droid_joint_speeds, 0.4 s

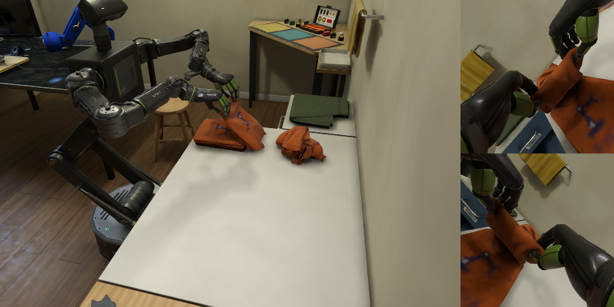R joints 87 42 -86 117 29 -61 65, 558 -70 157, 47 9 -88, 81 36 47, 0, tips 22 45 121, 19 63 127, 4 57 125, -12 52 122, -28 54 110. L joints 96 41 -96 118 29 -61 74, 553 66 157, 47 -7 -88, -82 34 -47, 3, tips 15 -44 122, 20 -62 126, 4 -60 126, -13 -54 122, -28 -54 110. Torso joints 323. Base. Camera 916 -1222 776, -23 80 -56, 96 27 -2

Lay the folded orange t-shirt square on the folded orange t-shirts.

[-0.13, 0.07, -0.09, 0.26, -0.31, -0.11, 0.21, 1.00, 0.000, 0.000, 0.000, 0.000, 0.000, 0.000, 0.000, 0.000, 0.000, 0.000, 0.000, 0.000, 0.000, 0.000, 0.000, -0.17, 0.06, -0.04, 0.25, -0.31, -0.16, 0.17, 1.00, 0.000, 0.000, 0.000, 0.000, 0.000, 0.000, 0.000, 0.000, 0.000, 0.000, 0.000, 0.000, 0.000, 0.000, 0.000, 0.002, 0.000, 0.000, 0.000]
